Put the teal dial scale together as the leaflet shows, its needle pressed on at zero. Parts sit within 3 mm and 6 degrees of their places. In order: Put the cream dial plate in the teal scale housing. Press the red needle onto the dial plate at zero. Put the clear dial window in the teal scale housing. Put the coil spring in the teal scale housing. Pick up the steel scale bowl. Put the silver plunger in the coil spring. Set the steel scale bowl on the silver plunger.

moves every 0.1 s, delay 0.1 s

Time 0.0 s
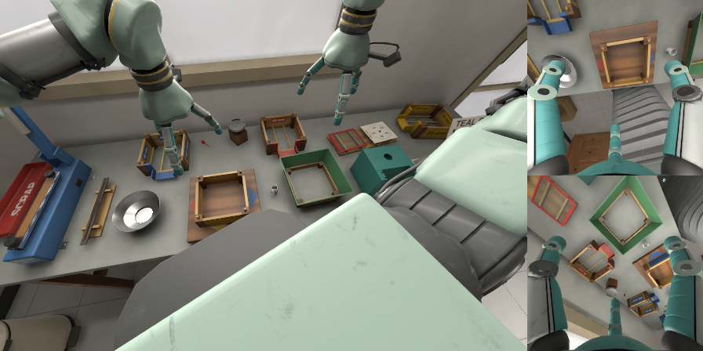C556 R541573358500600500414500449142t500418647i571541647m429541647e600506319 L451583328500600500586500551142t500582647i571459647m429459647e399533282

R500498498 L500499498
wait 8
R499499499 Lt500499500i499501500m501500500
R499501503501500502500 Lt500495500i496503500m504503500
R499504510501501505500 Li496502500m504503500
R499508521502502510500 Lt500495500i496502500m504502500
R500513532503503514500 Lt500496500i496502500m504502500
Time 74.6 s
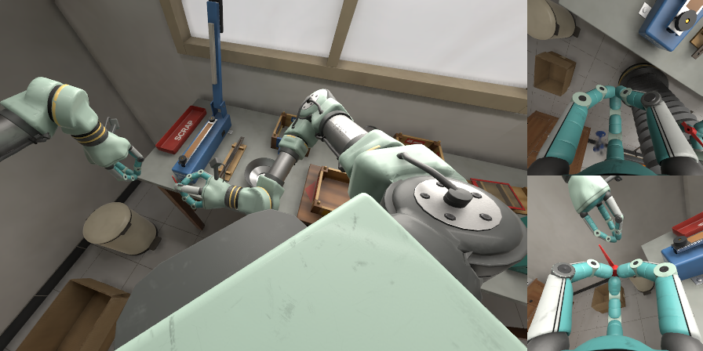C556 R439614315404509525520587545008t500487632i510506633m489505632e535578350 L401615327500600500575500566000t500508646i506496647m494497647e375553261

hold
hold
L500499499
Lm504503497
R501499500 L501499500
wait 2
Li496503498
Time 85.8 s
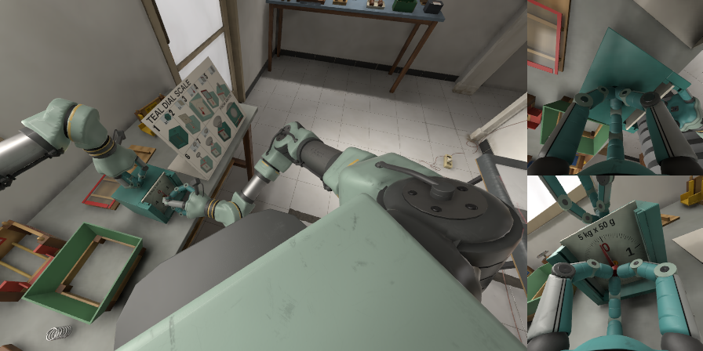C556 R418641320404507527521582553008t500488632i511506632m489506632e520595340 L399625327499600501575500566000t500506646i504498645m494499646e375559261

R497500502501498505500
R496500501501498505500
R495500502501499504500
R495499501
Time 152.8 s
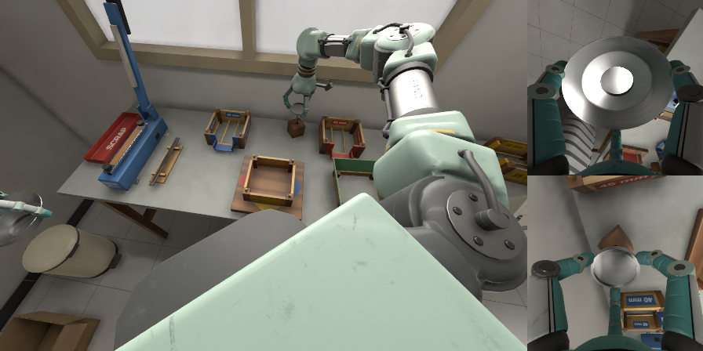C556 R534621414501600506426505433066t500459645i536520644m464521644e568544350 L343610289500600500433500574141t500583645i567465647m433464647e359540220

R451470463499506500500
R445473459499507500500e482475501
R443475457500507500500e477475502
R442476456500508500500e471473502
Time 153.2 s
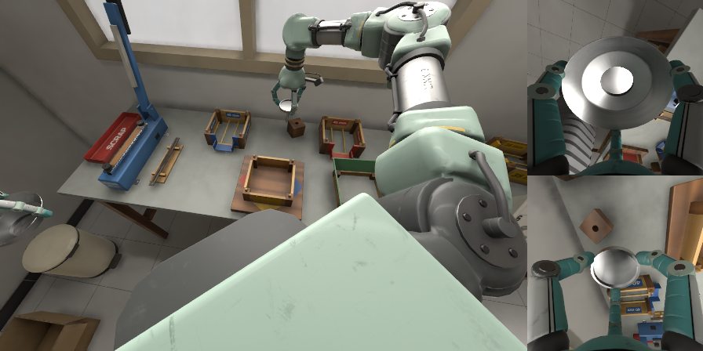C556 R520611404501600506422505438066t500459645i536520644m464521644e567536350 L343610289500600500433500574141t500583645i567465647m433464647e359540220

R442477455499508500500e467475502 Li491507503m509507503
R442478455499508500500e463475501
R442478456499507500500e459476500
R441479456500507500500
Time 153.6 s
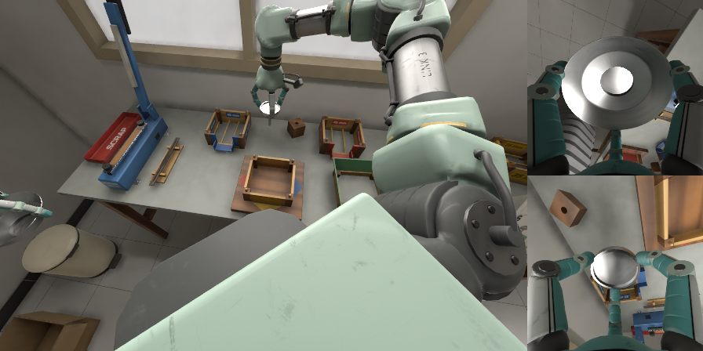C556 R502605391502600506417505445066t500459645i536520644m464521644e559528350 L343610289500600500433500574141t500583645i567464647m433464647e359540220

R441481456500507500500
R441482455499508500500
R441483455499508501500
R441484455499508501500e448492495
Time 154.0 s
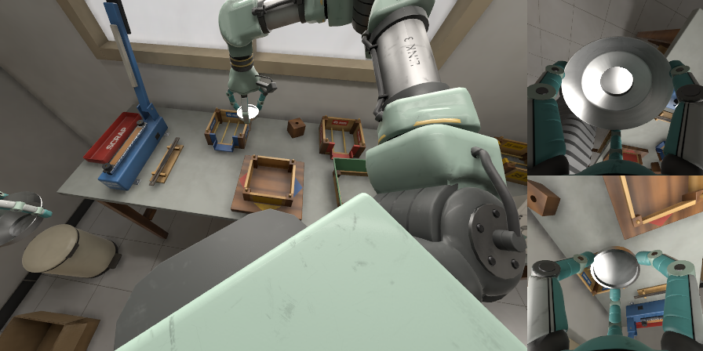C556 R482599377503600505413505452066t500459645i536520644m464521644e545520350 L343610289500600500433500574141t500583645i567464647m433464647e359540220

R441485456500507501500e446492492
R441486455500507500500
R442487456500507500500
R446488459500507500500
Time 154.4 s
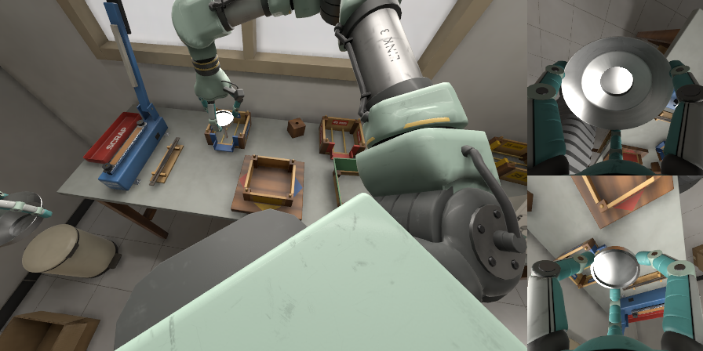C556 R463594363503600505409505459066t500459645i536520644m464521644e529516347 L343610289500600500433500574141t500583645i567464647m433464647e359540220

R452490464500506501500
R464492472500505501500
R475494480
R487495488
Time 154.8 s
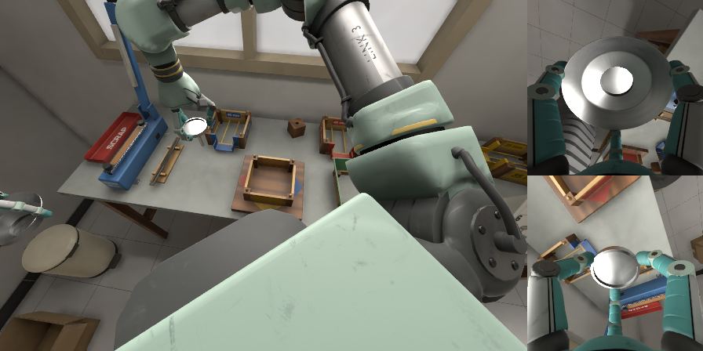C556 R447591352503600505406505466066t500459645i536520644m464521644e514513342 L343610289500600500433500574141t500583645i567464647m433464647e360540221

hold
R499497498500501500500
hold
hold
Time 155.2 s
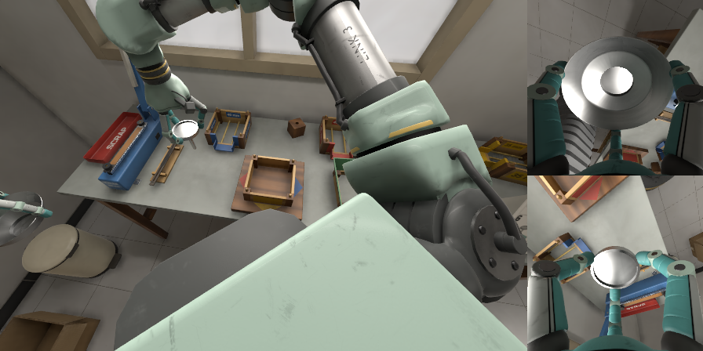C556 R443590349503600504406504467066t500459645i536520644m464521644e510512340 L343610289500600500433500574141t500583645i567464647m433464647e360540221

hold
R502499499 B498498496
Ri486494497m513490497 B494491485
B487480469
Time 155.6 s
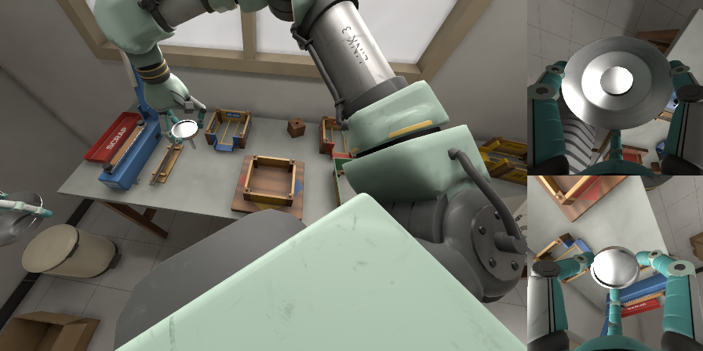C556 R443590349504600504405505468066t500459645i536520644m464521644e510512340 L344610289500600500433500574141t500583645i567464647m433464647e360540221

B480470454
B473462441
Ri488492497m515492496 B468457431
R504497498500500501500 B466453426
